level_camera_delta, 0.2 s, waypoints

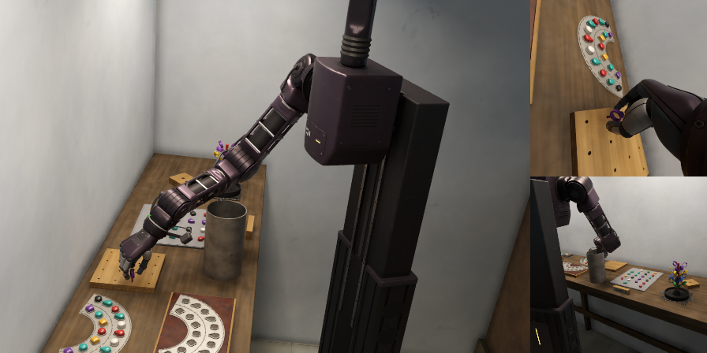R -242 846 1244, -14 98 16, -73 1 -69, 12, tips 13 22 104, 13 56 105, 5 37 62, -8 34 56, -18 33 50. Base. Camera 1740, 4 41 91, 100 -10 0

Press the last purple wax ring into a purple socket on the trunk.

R500501500500500500499t500500500i500500500m500500500r500500499l500500500 B500500500
